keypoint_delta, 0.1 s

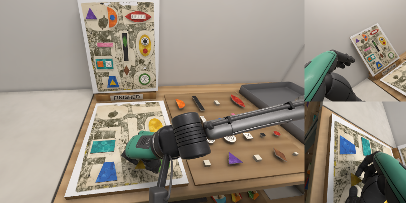R -18 381 220, 8 98 16, -92 1 39, 12, tips 17 27 106, 18 64 107, 6 43 68, -10 41 61, -22 40 55. L -401 117 129, 37 75 56, -15 64 -76, 96, tips 15 12 123, 21 -106 124, 4 -106 125, -13 -107 122, -28 -104 102. Base. Head -9 26. Camera 420, 2 58 81, 100 -3 0

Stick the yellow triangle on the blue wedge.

R448502494494500503502500500t500501499i500499499m500500500r500500500l500500500 L500500500500500500500500500 B500500500
